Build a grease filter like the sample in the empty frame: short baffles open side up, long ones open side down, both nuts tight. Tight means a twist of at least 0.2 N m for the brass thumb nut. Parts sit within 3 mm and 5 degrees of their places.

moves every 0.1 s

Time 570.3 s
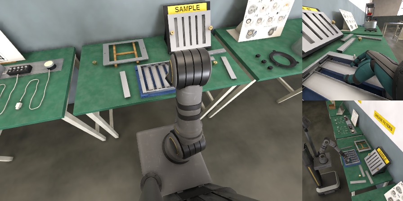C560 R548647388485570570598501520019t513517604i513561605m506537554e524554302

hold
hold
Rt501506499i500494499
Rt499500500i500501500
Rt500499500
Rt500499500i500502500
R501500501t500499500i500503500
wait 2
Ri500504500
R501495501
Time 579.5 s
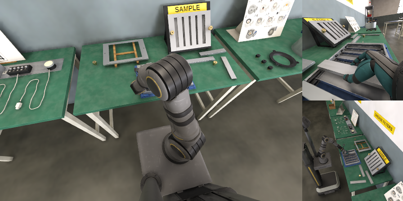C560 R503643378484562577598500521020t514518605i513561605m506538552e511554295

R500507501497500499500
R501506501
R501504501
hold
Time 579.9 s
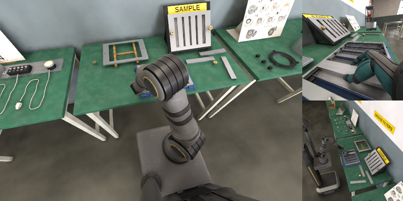C560 R503646378485564575598500521020t514518605i513561605m506538552e509555296

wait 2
Rt500506499i500494499
Rt501500500i500499500
Rt500499500i500501500
Rt500498500i500502500
Rt500498500i500502500
hold
Rt500498500
Rm500499504
R501496500t500499500m500498506
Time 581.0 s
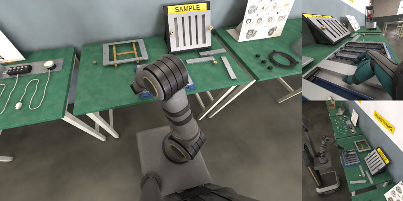C560 R503646378485564575598500521025t513514605i513564605m506538553e509555296

R501488500m500500506
R501478500m500500505
R500470500m500500504
R500469500m500499503
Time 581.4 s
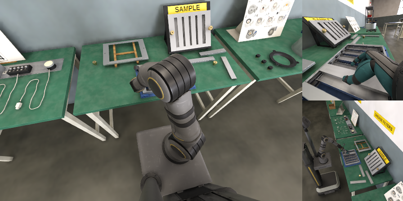C560 R503639378484564575598500521025t513514605i513564605m506537560e513552293

R500472501
R501480501m500500501
hold
hold
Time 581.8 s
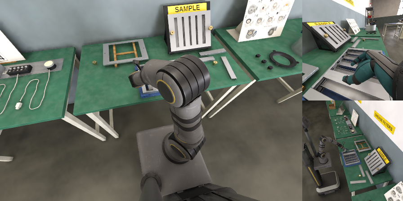C560 R503631378484565575598500521024t513514605i513564605m506537562e517550289

hold
B500499500
B501495500
B503486500
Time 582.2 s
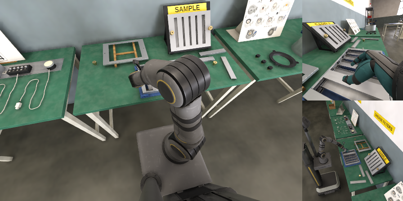C560 R503631378485564575598499521024t513514605i513564605m506537562e518550289

B505476500
B507466500
B509458500
R501499501 B510450500
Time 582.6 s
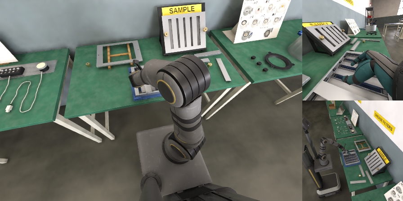C560 R504631378485564575598499521024t513514605i513564605m506537562e518550289

B511443500
B513438500
B514435500
B514433500
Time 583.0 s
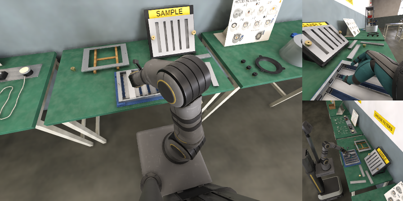C560 R503631378485564575598500521024t513514605i513564605m506537562e517550289

B513433500
B513434500
B513437500
B512441500
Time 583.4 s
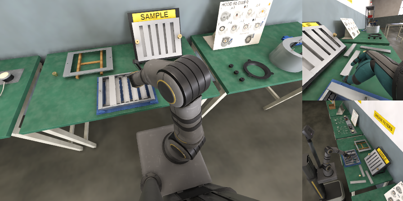C560 R503631378484564575598500521024t513514605i513564605m506537562e517550289

B511447500
B510454500
B508462501
B506471501
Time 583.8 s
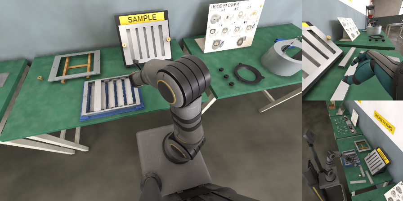C560 R503631378484565575598500521024t513514605i513564605m506537562e517550288

B504481500
B502492500
hold
hold
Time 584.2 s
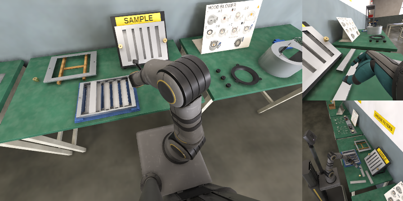C560 R503631378484564575598500521024t513514605i513564605m506537562e517550289

hold
hold
R503500503500492500500t500496500i500504500
R505501504500485500500
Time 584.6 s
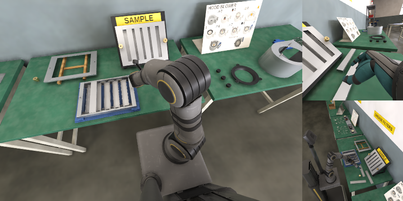C560 R503631379483564575597500523025t513513605i513565605m506537562e518550288

R507501505500480500500
R506501505500478500500
R506501505500478500500
R506502505499478500500
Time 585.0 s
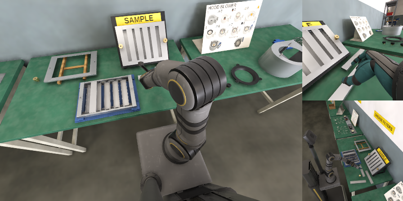C560 R505631380464564568588499548030t513510605i513568605m506537562e523548285

R506502505499478500500
R506502505500478500500
R506502506500478500500
R506502506500478500500
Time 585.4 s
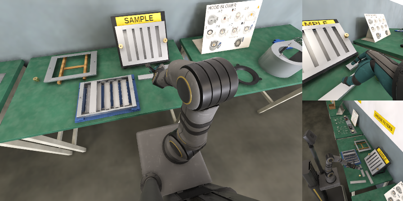C560 R506632382449564557574499568030t513510605i513568605m506537562e527547285

R506502506499478500500
R505502505499478500500
R504503505500478500500
R504503505500478500500
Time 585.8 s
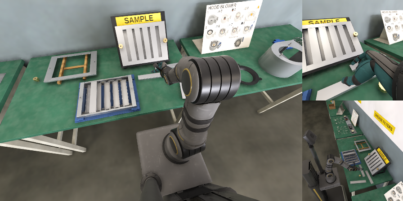C560 R508633384434565539550499587030t513510605i513568605m506537562e530548288

R504504505499478500500
R504504505499478500500
R503504505499478500500
R503504505500478500500
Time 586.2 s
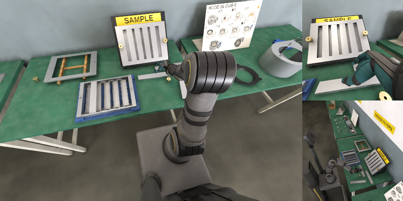C560 R509634385426565519525500597030t513510605i513568605m506537562e532550296

R503504505500478500500
R503504505500478500500
R503505505499478500500
R503506505499479500500
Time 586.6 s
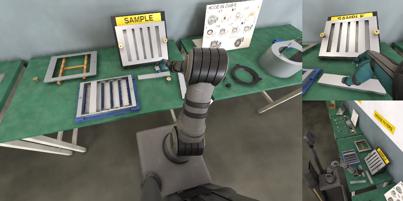C560 R510636386424565498497500600030t513510605i513568605m506537562e534555305

R503510504500484500500
R503512503500490500500
R502510502
hold
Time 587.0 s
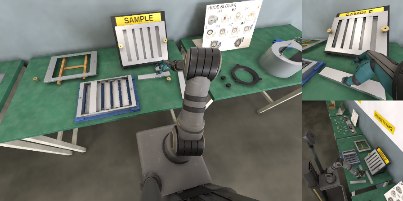C560 R511640387426565485481501598030t513510605i513568605m506537562e536560312

hold
hold
R494504497
R488510494
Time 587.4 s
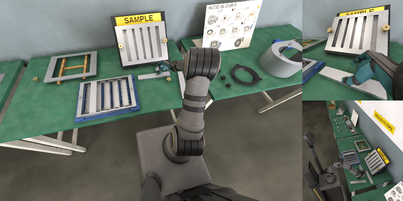C560 R510640386426565486481500598030t513510605i513568605m506537562e536560312

R489517494500501500500
R494522497
R499521499
R500516500
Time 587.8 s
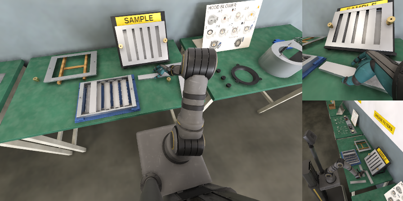C560 R507648385425565486482500598030t513510605i513568605m506537562e535562314

R500509500
hold
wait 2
Rt500504500i500497500
Rt500506500i500495500
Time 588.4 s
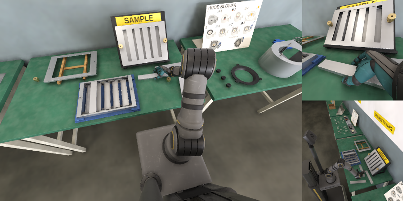C560 R507650385425565486482500598030t513510605i513568605m506537562e535563316

Ri500495500
Rt500505500i500495500
Rt500505500i500495500
Ri500499500
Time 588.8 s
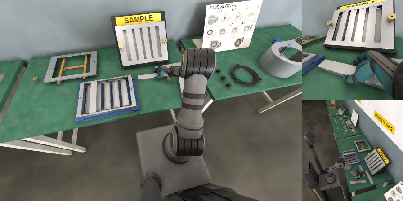C560 R507650385426565486482500598021t513517605i513563606m506537562e535563316

Rt499501500i500498500
Rt500506499i501493499m500500499
Rt500510498i501488498m500500497
Rt501512497i502487497
R500498500t501514497i502486497m500500497
R500489500m500500497
R500478500
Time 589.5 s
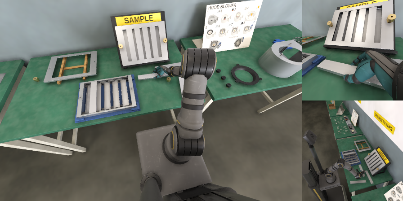C560 R507649385425565486482500598019t513518605i513561605m506537558e535562315

R496467498500504500500m500500497
R490462495501509501500
R479467491501514501500
R470477487501518501500m500500498
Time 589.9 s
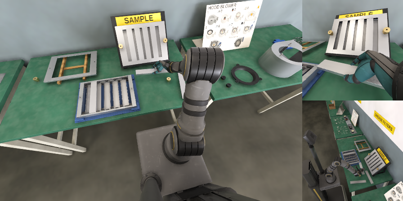C560 R504636384424565494492499600019t513518605i513561605m506537555e533555305

R463488484500520501500
R462494483500521500500
R462498483500521500500t502514497m500501499
R462500483500520500500
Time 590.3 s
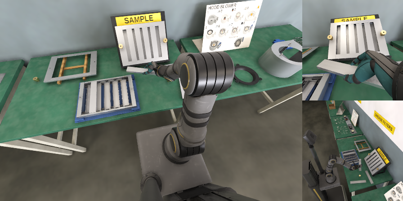C560 R490633379425564515518498598019t513518605i513561605m506537554e529549292

R464501483500520501500
R466500484500519501500
R467500484500519501500
R466500483500519501500
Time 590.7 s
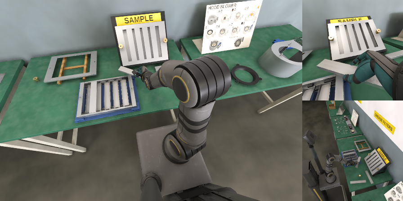C560 R476633373430563532541499591019t513518605i513561605m506538553e524548286

R466500483500520500500
R465500481500521500500e474505495
R464501480499522500500
R463501478499522501500
